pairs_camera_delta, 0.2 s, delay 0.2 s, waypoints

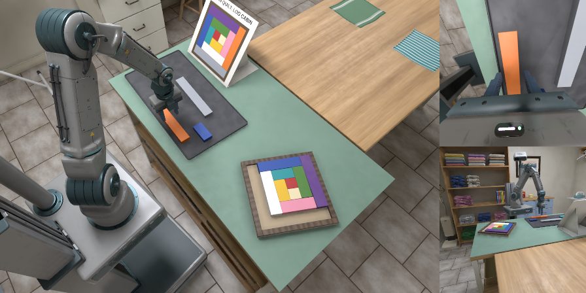R -197 -126 1135, -1 51 86, 81 -51 30, 48. Base. Camera 973, 1 -51 -86

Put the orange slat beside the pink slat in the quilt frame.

position x=-3 y=+13 z=+24 rotation rx=-0.1 ry=+0.1 rz=+0.4 | base forward=+0 left=+0 turn_left=+0.1
